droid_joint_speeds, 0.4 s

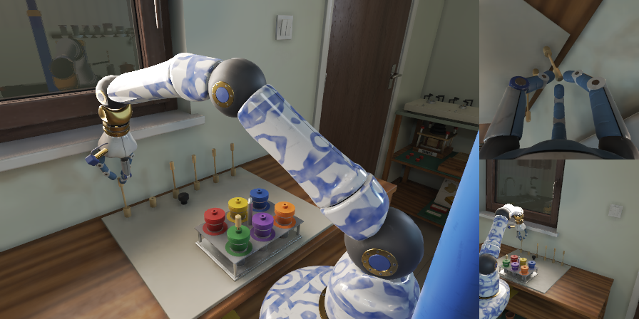R joints -22 44 -4 60 -3 60 19, 685 200 147, 31 0 -95, 95 3 31, 17, tips 0 -17 147, 14 8 147, -14 8 147. Torso joints 430. Base. Camera -76 410 522, 69 -59 -42, -65 -76 0

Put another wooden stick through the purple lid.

[0.00, 0.02, 0.00, 0.05, 0.00, -0.07, 0.01, 1.00, 0.000, 0.041, -0.021, -0.049, -0.027, -0.032, 0.049, -0.029, -0.032, 0.000, 0.000, 0.000, 0.000]
